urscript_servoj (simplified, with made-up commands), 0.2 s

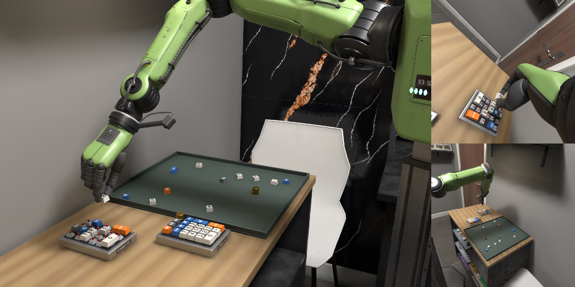R joints -47 117 95 3 91, 507 -454 128, 11 -17 -98, 91 42 2, 4, tips 15 33 124, 16 59 126, 6 44 68, -10 41 60. Torso joints 682. Base. Camera 830 326 500, -59 -75 -31, -79 62 1
servoj([-0.8241, 2.0380, 1.6527, 0.0499, 1.5837])
rq_move(245)
set_thumb([0.015, 0.033, 0.124])
set_index([0.016, 0.059, 0.126])
set_middle([0.006, 0.044, 0.068])
set_ring([-0.010, 0.041, 0.060])
set_torso([0.682])
set_base([0.000, 0.000, 0.0000])

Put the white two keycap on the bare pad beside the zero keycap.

servoj([-0.8202, 2.0339, 1.6537, 0.0503, 1.5785])
rq_move(255)
set_thumb([0.016, 0.039, 0.123])
set_index([0.017, 0.053, 0.125])
set_torso([0.679])
set_base([0.000, 0.000, 0.0002])
